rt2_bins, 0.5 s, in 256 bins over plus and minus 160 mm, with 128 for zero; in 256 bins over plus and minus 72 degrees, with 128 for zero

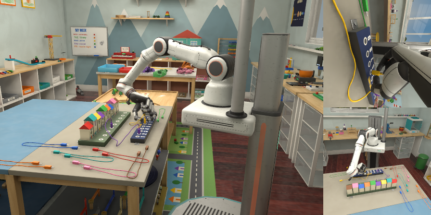R 498 -23 807, -37 68 -63, -90 -44 5, 7, tips 24 47 154, 25 88 157, 9 63 97, -14 59 85, -32 57 78. Base. Camera -274 1303 1338, 43 -86 -28, -89 -45 2

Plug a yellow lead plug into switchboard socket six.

0 128 128 128 128 128 129 255 128 132 128 129 124 128 128 127 132 129 127 132 129 127 132 128 128 128
